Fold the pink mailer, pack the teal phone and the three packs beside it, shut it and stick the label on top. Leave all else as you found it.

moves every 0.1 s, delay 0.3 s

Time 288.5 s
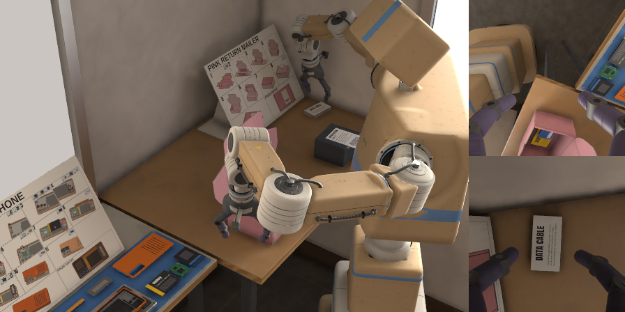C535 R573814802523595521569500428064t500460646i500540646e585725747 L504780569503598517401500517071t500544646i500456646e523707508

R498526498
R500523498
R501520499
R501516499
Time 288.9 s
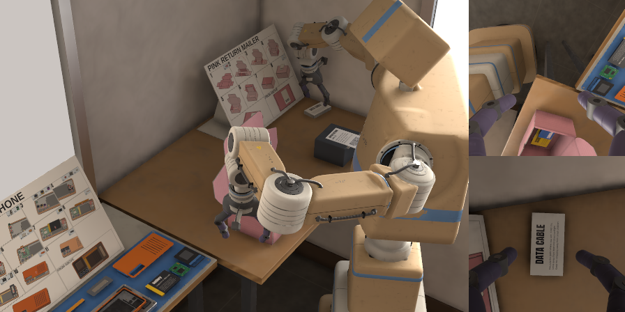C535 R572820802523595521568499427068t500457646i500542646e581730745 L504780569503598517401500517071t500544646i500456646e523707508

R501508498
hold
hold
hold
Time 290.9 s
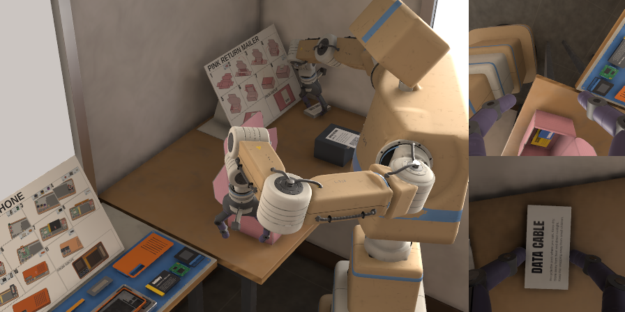C535 R572830802523595521568499426046t500469646i500532647e576741740 L504780569503598517401500517071t500544646i500456646e523707508

Rt500512497i500483496
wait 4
R501496498
R501487498
R502475497
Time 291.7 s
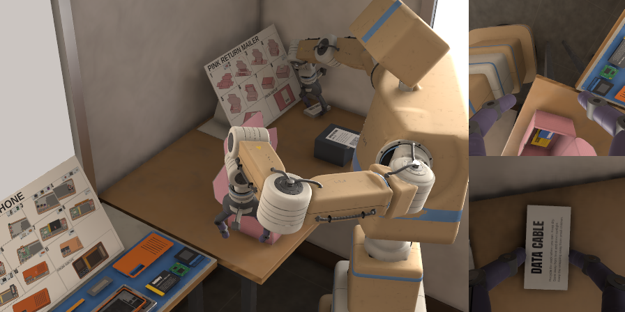C535 R572831802523595521568500426044t500469646i500530646e576741740 L504780569503598517401500517071t500544646i500456646e523707508

R502460496
R501449494
R495453481
R489463466500499500500
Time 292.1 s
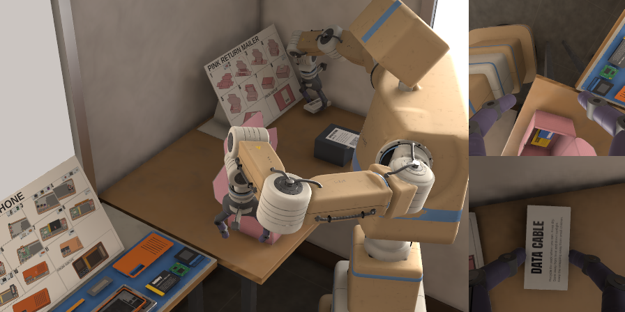C535 R572823803523595521568500426044t500469646i500530646e578736742 L504780569503598517401500517071t500544646i500456646e523707508

R484478454500498500500
R480492447499497499500
R478499443499497499500
R478501443499498499500
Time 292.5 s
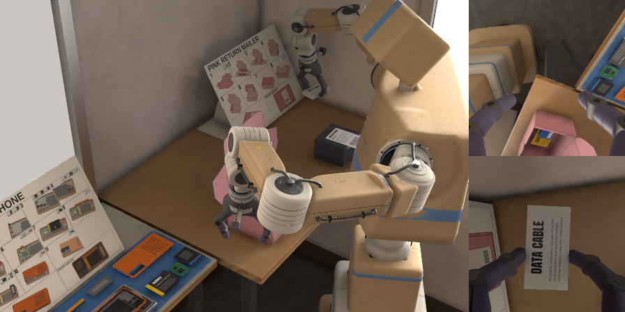C535 R568806793522595522569501428044t500469646i500530646e591720749 L504780569503598517401500517071t500544646i500456646e523707508

R479500443499498500500
R480500442499498500500
R481500441499498499500
R482501441498498499500e462488485
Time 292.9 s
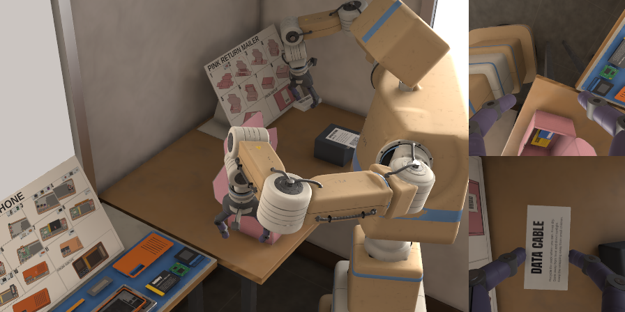C535 R558805769521595523572501431044t500469646i500530646e591717749 L504780569503598517401500517071t500544646i500456646e523707508

R487500439498497499500e461487482
R494500439499497499500e463486480
R502500439499498500500e466490479
R508500439499498500500e467492477
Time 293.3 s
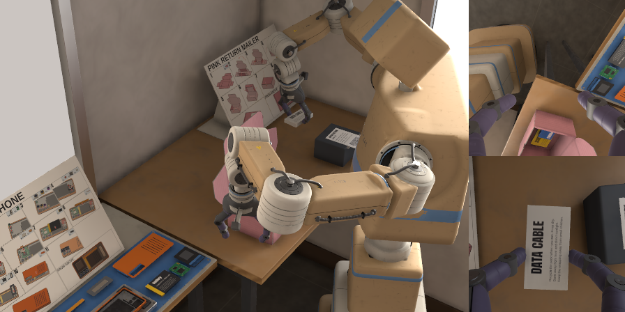C535 R549806744520595524575501434044t500469646i500530646e579713744 L504780569503598517401500517071t500544646i500456646e523707508

R513500439499498499500e464492472
R515500439499498498500e462495467
R509499439499498499500e461499460
R501499439499497499500e460495449
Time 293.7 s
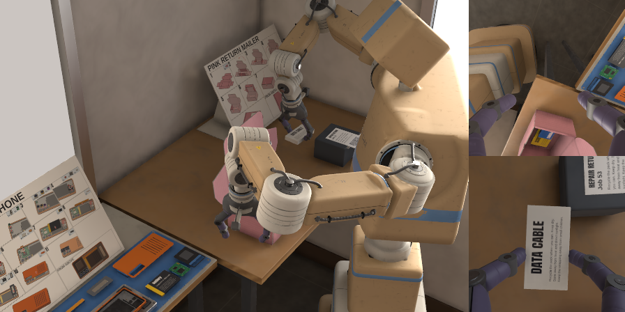C535 R550806719518595525579502438044t500469646i500530646e564708736 L504780569503598517401500517071t500544646i500456646e523707508

R489499443499497498500e465494446
R478499447499498499500e473498450
R471498448499498499500e478501451
R468498451499498500500e483503452
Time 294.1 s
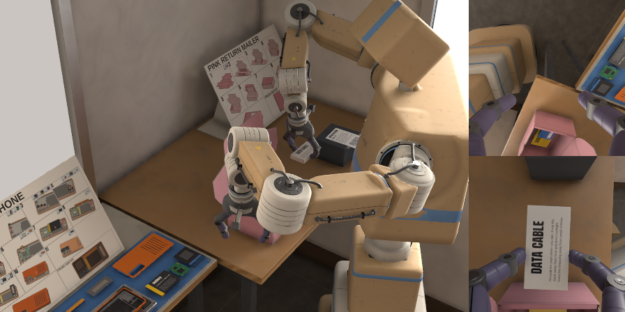C535 R551805693517595526582501442044t500469646i500530646e547706717 L504780568503598517401500517071t500544646i500456646e523707509

R468498455499499500500e488503455
R472499460e492500456
R481504473e496499465
R491509487
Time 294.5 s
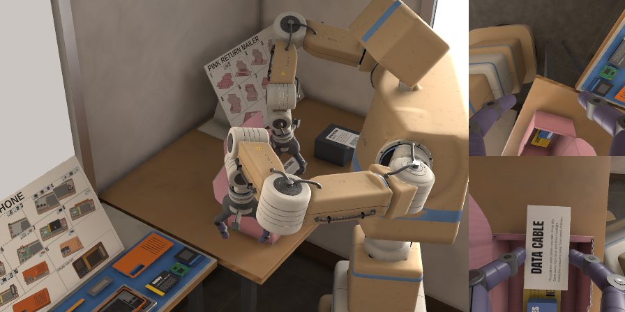C535 R537805671518595526583500444044t500469646i500530646e537705695 L504780568503598517401500517071t500544646i500456646e523707508

R498507497
hold
hold
hold
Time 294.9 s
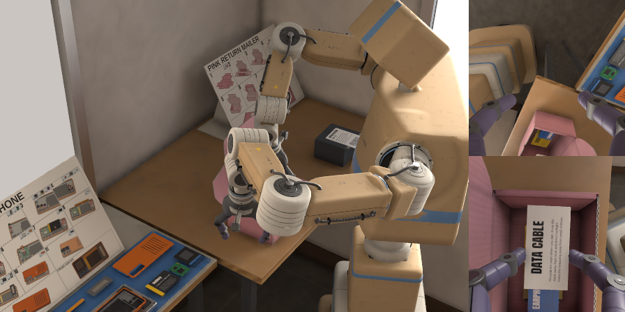C535 R530808661518595526583499444044t500469646i500530646e535706681 L504780568503598517401500517071t500544646i500456646e523707508

hold
hold
R502499502
R502500503
R501500503
